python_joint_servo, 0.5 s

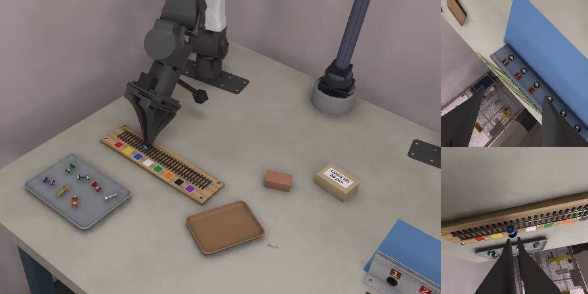R joints 11 -12 141 12 102 16, 371 -261 40, 64 -8 -76, 15 99 2, 9. L joints -41 -15 130 47 37 -20, 307 349 119, 66 -47 -58, 4 80 -60, 75. Camera 1044 211 733, -68 -32 -66, -47 88 6
right.servo_j([0.196, -0.214, 2.464, 0.211, 1.773, 0.278])
right.gripper.move(0.009)
left.servo_j([-0.719, -0.262, 2.264, 0.828, 0.654, -0.354])
left.gripper.move(0.075)

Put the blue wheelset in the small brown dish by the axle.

right.servo_j([0.196, -0.187, 2.464, 0.207, 1.782, 0.287])
